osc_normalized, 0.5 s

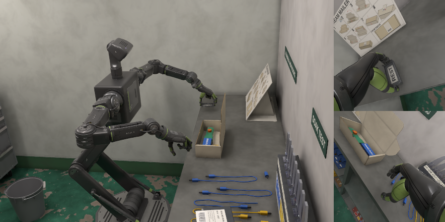R 430 -308 130, 14 11 -98, 86 48 18, 56, tips 15 11 125, 24 82 126, 6 82 126, -10 40 66, -22 39 60. L 472 465 56, 1 0 -100, -99 -15 -1, 79, tips 15 0 124, 24 -93 126, 7 -94 125, -10 -41 57, -22 -41 52. Base. Camera 752 -1745 992, -23 89 -40, 97 22 -7

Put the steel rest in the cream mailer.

[-0.002, -0.002, 0.001, 0.000, 0.000, 0.000, -0.16, 0.000, 0.000, 0.000, 0.000, 0.000, 0.000, 0.000, 0.000, 0.000, 0.000, 0.000, 0.000, 0.000, 0.000, 0.000, -0.001, -0.004, 0.262, 0.000, 0.000, 0.000, -0.33, 0.000, 0.000, 0.000, 0.000, 0.000, 0.000, -0.005, 0.006, 0.001, -0.003, -0.008, -0.005, 0.000, 0.000, 0.000, 0.000, 0.000, 0.000]
